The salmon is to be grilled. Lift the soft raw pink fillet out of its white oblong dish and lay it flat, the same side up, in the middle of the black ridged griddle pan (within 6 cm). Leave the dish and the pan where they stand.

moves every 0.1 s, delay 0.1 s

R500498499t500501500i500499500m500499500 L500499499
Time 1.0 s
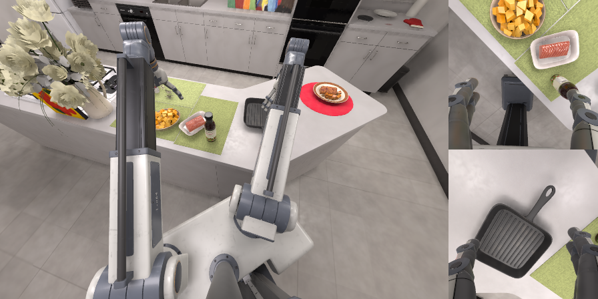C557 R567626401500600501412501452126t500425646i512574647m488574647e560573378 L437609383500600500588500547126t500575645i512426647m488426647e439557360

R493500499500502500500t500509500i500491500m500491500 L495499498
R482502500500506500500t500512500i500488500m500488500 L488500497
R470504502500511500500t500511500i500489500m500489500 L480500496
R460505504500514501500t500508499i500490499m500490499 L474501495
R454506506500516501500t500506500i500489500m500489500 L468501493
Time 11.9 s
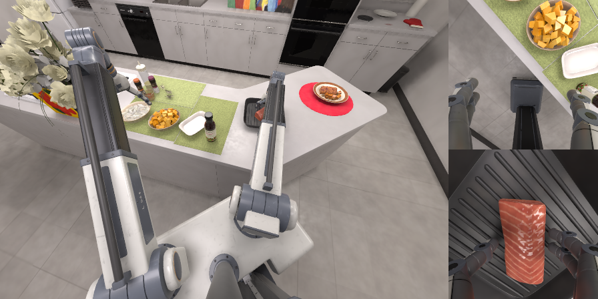C557 R566673435496600504436494577077t500452645i512545647m488546646e563612408 L403610375500600500588500547126t500575645i512426647m488426647e410558353

R501491499t500498500
R500481498t500502501
R499472497t500504501
R499465497t500504500
R499460495t500503500
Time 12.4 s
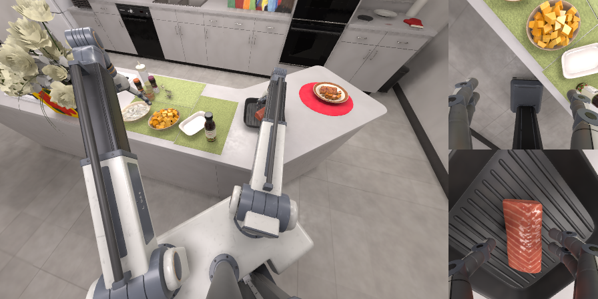C557 R566665434496600504436494577077t500451646i512545647m488545646e563604407 L403610375500600500588500547126t500575645i512426647m488426647e410558353

R499457493
R498457490
R497459488
R497466487
R497474488
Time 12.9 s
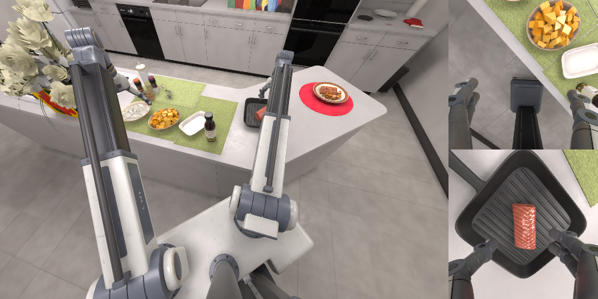C557 R565643430496600505436494577075t500454645i512545647m488545646e562586402 L403610375500600500588500547126t500575645i512426647m488426647e410558353

R499485492
hold
R500498499
hold
hold
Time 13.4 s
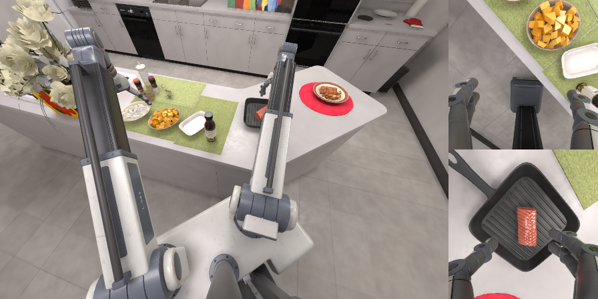C557 R565638427495600504436494577075t500454645i512545647m488545646e562583401 L403610375500600500588500547126t500575645i512426647m488426647e410558353

hold
hold
R499499498
hold
hold
R500498499
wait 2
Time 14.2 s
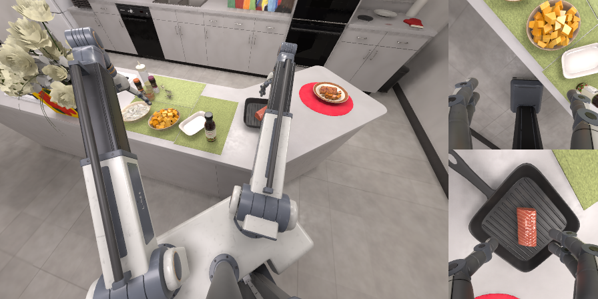C557 R564638427495600504436494577075t500454645i512545647m488545646e562583401 L403610375500600500588500547126t500575645i512426647m488426647e410558353

hold
hold
hold
hold
hold
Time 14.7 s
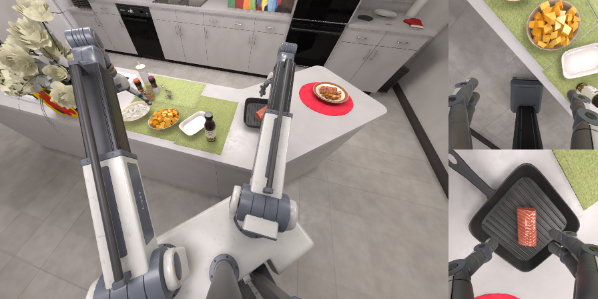C557 R565638427495600504436494577075t500454645i512545647m488545646e562583401 L403610375500600500588500547126t500575645i512426647m488426647e410558353

done
